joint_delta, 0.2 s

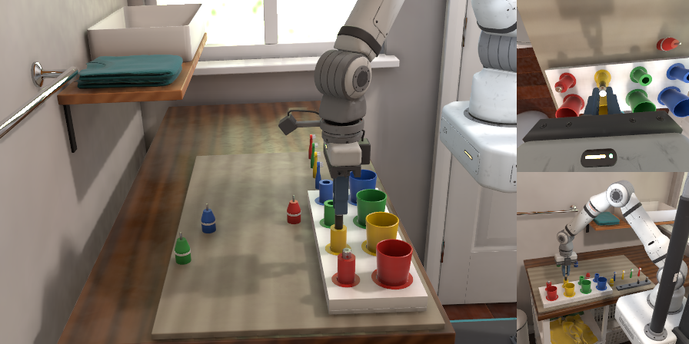R joints -40 38 102 0 40 41, 473 352 127, 0 0 -100, -1 -100 0, 13. Torso joints 564. Base. Camera 606 1225 570, 0 -92 -40, -100 1 -4

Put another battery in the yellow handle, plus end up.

R500507500500492500487 B500500500
